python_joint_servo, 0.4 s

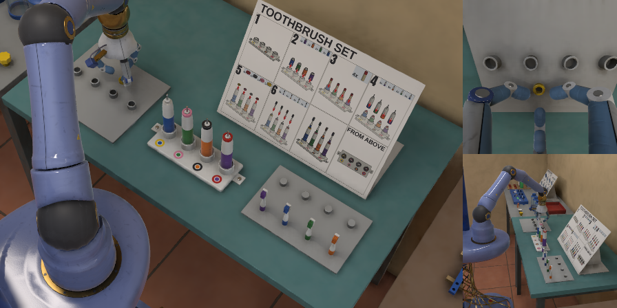R joints -47 46 -22 85 20 54 -41, 508 287 884, -1 0 -100, 50 86 0, 33, tips 0 -24 132, 21 12 133, -21 12 133. Torso joints 530. Base. Camera -285 -560 2186, 48 31 -82, 58 -81 4
arm.servo_j([-0.826, 0.795, -0.392, 1.488, 0.350, 0.936, -0.715])
arm.gripper.move(0.033)
arm.move_thumb(0.000, -0.024, 0.132)
arm.move_index(0.021, 0.012, 0.133)
arm.move_middle(-0.021, 0.012, 0.133)
torso.move(0.530)
base.move(0.000, 0.000, 0.000)

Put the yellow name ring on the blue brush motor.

arm.servo_j([-0.815, 0.822, -0.378, 1.496, 0.358, 0.898, -0.723])
arm.gripper.move(0.026)
arm.move_thumb(0.000, -0.020, 0.133)
arm.move_index(0.017, 0.010, 0.133)
arm.move_middle(-0.017, 0.010, 0.133)
